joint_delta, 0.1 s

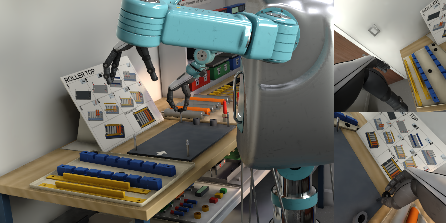R joints 15 92 -47 88 103 -17 -12, 398 -573 76, 0 0 -100, 100 0 0, 18, tips 14 28 125, 21 62 126, 4 62 126. L joints 110 33 -85 129 70 -95 93, 412 89 336, 0 0 -100, -100 0 0, 96, tips 15 12 123, 21 -106 124, 4 -106 125. Torso joints 363. Base. Camera 69 1482 623, 18 -95 -26, -98 -16 -8

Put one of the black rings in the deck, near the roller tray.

R497475498480493505489485t500504499i500498500m500499499 B500500500
